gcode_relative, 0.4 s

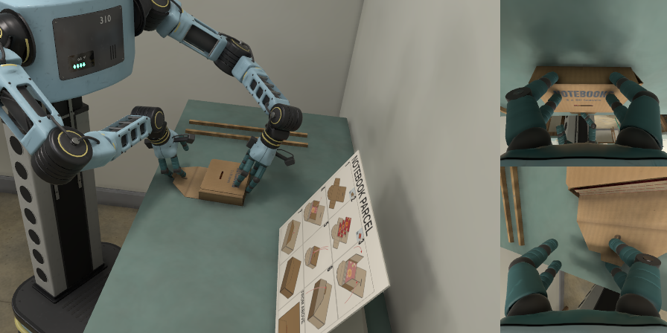R 229 183 40, -1 56 -83, 51 -71 -48, 71, tips 18 -44 131, 19 43 131, -19 42 131, -19 -44 131. L 430 244 45, -35 -18 -92, 45 -89 0, 71, tips 19 44 131, 19 -43 131, -19 -43 131, -19 44 131. Base. Camera 1022 -718 801, -44 72 -54, 82 56 9

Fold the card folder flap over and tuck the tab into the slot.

T1 G91 G1 X6.2 Y3.4 Z-3.8 A-5.8 B11.4 C-0.2 S71.8
T1 M100 (middle) 0.0 0.9 0.0
T2 G91 G1 X0.0 Y0.0 Z0.0 A0.0 B0.0 C0.0 S71.0
T2 M100 (middle) 0.0 -1.2 -0.4
